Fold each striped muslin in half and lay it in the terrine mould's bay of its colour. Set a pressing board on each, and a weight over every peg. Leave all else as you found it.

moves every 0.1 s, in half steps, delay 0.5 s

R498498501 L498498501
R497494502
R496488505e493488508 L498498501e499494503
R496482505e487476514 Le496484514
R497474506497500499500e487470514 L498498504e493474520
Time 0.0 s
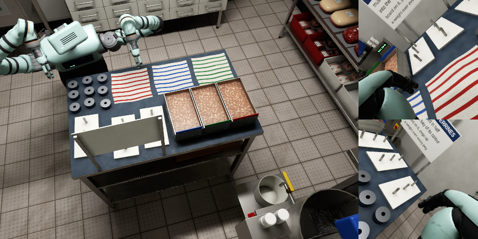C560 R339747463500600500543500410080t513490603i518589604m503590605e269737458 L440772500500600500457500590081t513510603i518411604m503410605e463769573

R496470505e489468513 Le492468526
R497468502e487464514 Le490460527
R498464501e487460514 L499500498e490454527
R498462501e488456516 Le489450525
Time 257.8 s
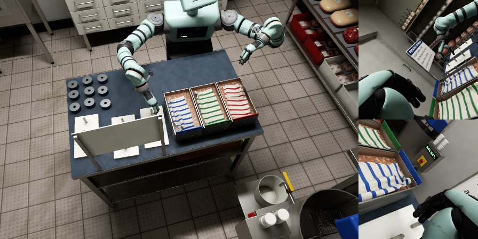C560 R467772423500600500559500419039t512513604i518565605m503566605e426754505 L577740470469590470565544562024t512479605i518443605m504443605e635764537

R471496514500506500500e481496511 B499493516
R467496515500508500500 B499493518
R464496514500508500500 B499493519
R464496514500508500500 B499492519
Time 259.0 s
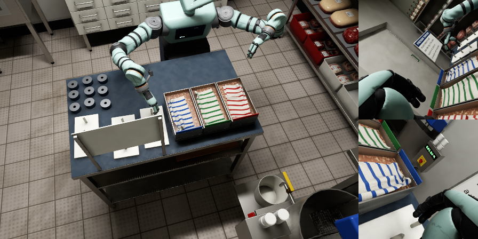C560 R467772423500600500559500419039t512513604i518565605m503566605e418754502 L588739481473590465556544571024t512479605i518443605m504443605e636764555

R458496519500510500500 B498491524
R459496517500510500500 B498491523
R461496516500508500500 B498491523
R461496516500508500500 B499491523
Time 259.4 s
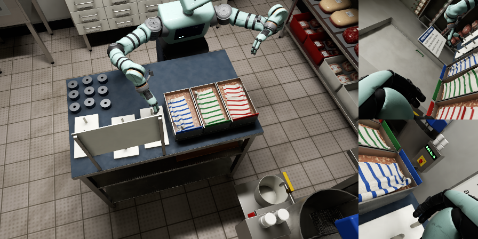C560 R467772423500600500559500419039t512513604i518565605m503566605e414753499 L594740488476590463550544575024t512479605i518443605m504443605e636764566

R461496516500508500500 B499491522
R462498515502508499500 B498491521
R462496515502508499500 B498491520
R465494516500508500500 B499492519
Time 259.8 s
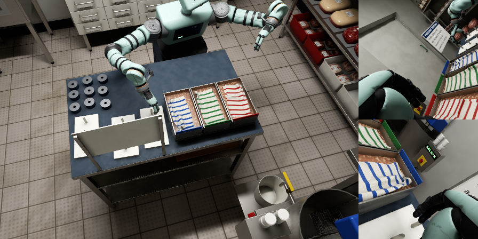C560 R467772423500600499558500419039t512513604i518565605m503566605e411752498 L598739495479590462544544578024t512479605i518443605m504443605e634764576

R469498514500508500500 B499493519
R470498513501508502500 B498493518
R473496513501506502500 B499493516
R472496512500506500500 B499494514
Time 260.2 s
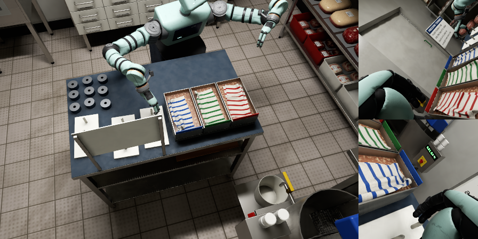C560 R468772423500600500559500419039t512513604i518565605m503566605e409751497 L602740500481590461539544581024t512479605i518443605m504443605e633764582

R475498510500506500500 B499495513
R480496509500504500500 B499495512
R482494508500504500500 B499496511
R485496506 B499497509
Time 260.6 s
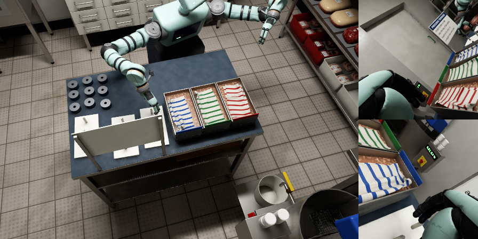C560 R468772423500600500559500419039t512513604i518565605m503566605e407749495 L605740506484590459534544583024t512479605i518443605m504443605e631764591

R488496507500502500500 B500497507
R490496506500502500500 B500497506
R493498504500502500500 B500498504
hold
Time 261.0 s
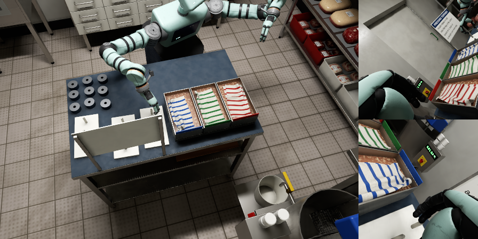C560 R468772423500600500559500419039t512513604i518565605m503566605e406748495 L607739510486590459530544585024t512479605i518443605m504443605e629764595

hold
R499496503
hold
hold
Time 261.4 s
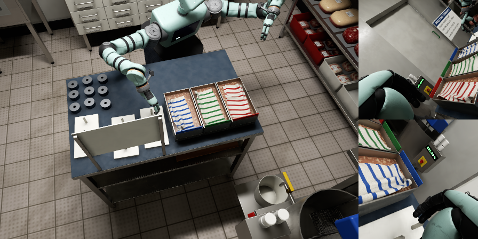C560 R468772423500600500559500419039t512513604i518565605m503566605e406748495 L608740512487590459529544585024t512479605i518443605m504443605e628764597

R499504498m500499500
R496512493t500502500i500498500m500498500
R494526485t500505500i500497500
R494538478t500502500i500498500m500498500
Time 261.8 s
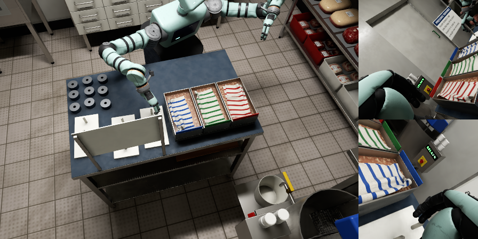C560 R468772423500600500559500419039t512513604i518565605m503566605e406747495 L608739512487590459529544585024t512479605i518443605m504443605e628764597

R493544476t500503500i500498500
R492544479t501509498i500494499m500496499
R494540485t500501500i500499500m500499500
R496536493t500505499i500496499m500497499
